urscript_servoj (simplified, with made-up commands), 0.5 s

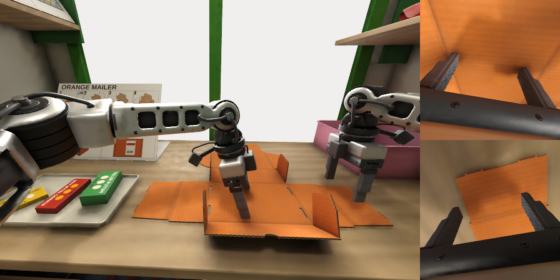R joints 110 42 -101 71 -75 100 -65, 517 -289 35, -7 -1 -100, -100 -7 7, 89. L joints 108 14 -99 80 -63 73 -33, 465 -41 17, -3 -30 -95, 99 -11 0, 90. Torso joints 198. Base. Head 6 21. Camera 132 10 291, 93 10 -36, 10 -99 0
right: servoj([1.9139, 0.7365, -1.7715, 1.2472, -1.3131, 1.7458, -1.1361])
right: rq_move(48)
left: servoj([1.8781, 0.2412, -1.7291, 1.3964, -1.0951, 1.2813, -0.5779])
left: rq_move(46)
set_torso([0.198])
set_base([0.000, 0.000, 0.0000])
set_head([0.1043, 0.3658])

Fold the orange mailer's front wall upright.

right: servoj([2.0840, 0.7425, -1.7290, 1.3717, -1.2164, 1.8605, -0.9875])
left: servoj([1.8999, 0.2445, -1.7360, 1.3857, -1.0966, 1.2773, -0.4928])
set_base([0.000, 0.000, 0.0004])
